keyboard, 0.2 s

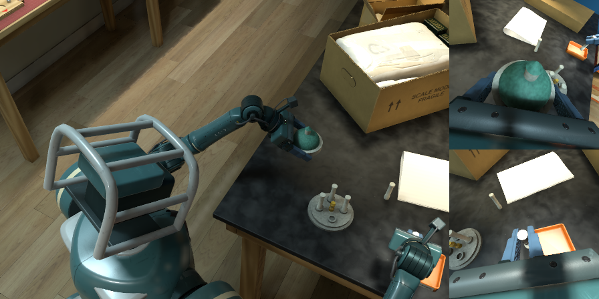R 493 1030 614, 38 62 69, 87 1 -49, 15. L 241 984 901, 80 59 -10, -12 -1 -99, 98. Base. Camera 1141, 0 75 67, 100 0 0

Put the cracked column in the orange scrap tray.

R> d30 f4 s19 e4 x7 L> x10
